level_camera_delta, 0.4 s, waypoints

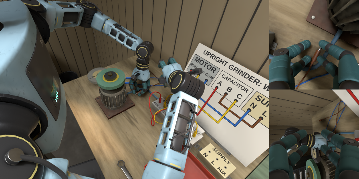R 117 423 514, -9 46 88, 24 87 -43, 27, tips 19 -22 131, 19 22 131, -19 22 131, -19 -21 131. L 10 619 589, -13 97 -21, -86 0 51, 15, tips 19 16 131, 19 -14 131, -19 -15 131, -19 14 130. Base. Camera 1453, -1 72 70, 100 2 0

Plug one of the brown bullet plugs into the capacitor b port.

R500500500500500500499r500500500 L503514492506502496501t500499500i500499500m500499500r500503501 B500500500
